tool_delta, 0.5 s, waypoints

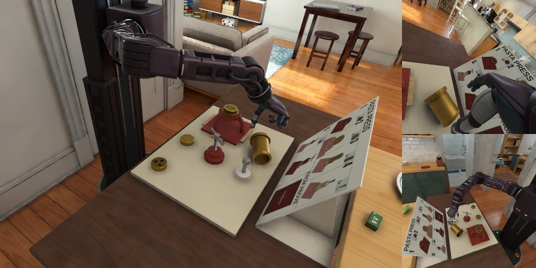R 232 449 640, -1 100 0, 99 1 16, 73, tips 12 -4 104, 20 82 105, 6 82 105, -8 34 55, -18 33 50. Base. Camera 1449, 5 61 79, 100 -7 0

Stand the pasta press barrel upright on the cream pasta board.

R487505575499500528501t500499500i501500500m500500500r500500500l500500500 B500500500
